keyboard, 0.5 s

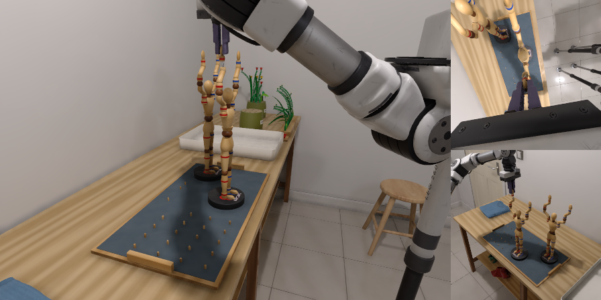R -9 -3 766, 4 100 8, 95 -1 -32, 9. Base. Camera 486, 0 34 94, 100 -1 0

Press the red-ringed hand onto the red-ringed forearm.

> d2 f1 w3 x9
